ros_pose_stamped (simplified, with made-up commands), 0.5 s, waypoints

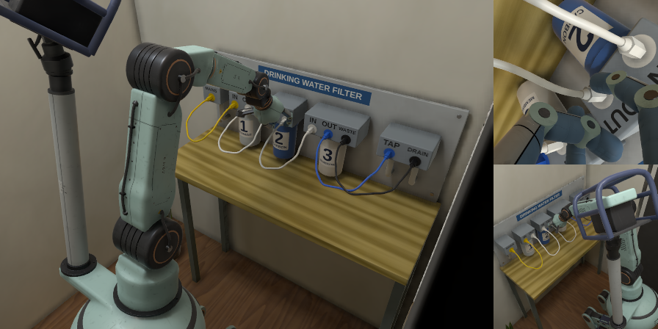R 549 2 197, 61 0 -80, 80 1 61, 34, tips 0 28 101, 20 11 148, -20 12 148. Base. Camera -407 -548 821, 66 47 -58, 57 -82 -1
pose: {position: {x: 0.5493, y: 0.0017, z: 0.1966}, orientation: {x: 0.667, y: 0.673, z: 0.223, w: 0.229}}
gripper: {position: 0.0340}
thumb: {thumb_x: 0.0000, thumb_y: 0.0283, thumb_z: 0.1011}
index: {index_x: 0.0204, index_y: 0.0114, index_z: 0.1476}
middle: {middle_x: -0.0203, middle_y: 0.0117, middle_z: 0.1476}
base: {forward: 0.0000, left: 0.0000, turn_left: 0.000}

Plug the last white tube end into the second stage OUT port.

pose: {position: {x: 0.5394, y: 0.0005, z: 0.2125}, orientation: {x: 0.668, y: 0.673, z: 0.222, w: 0.227}}
gripper: {position: 0.0358}
thumb: {thumb_x: 0.0000, thumb_y: 0.0282, thumb_z: 0.1025}
index: {index_x: 0.0214, index_y: 0.0124, index_z: 0.1466}
middle: {middle_x: -0.0217, middle_y: 0.0123, middle_z: 0.1469}
base: {forward: -0.0001, left: 0.0000, turn_left: 0.000}
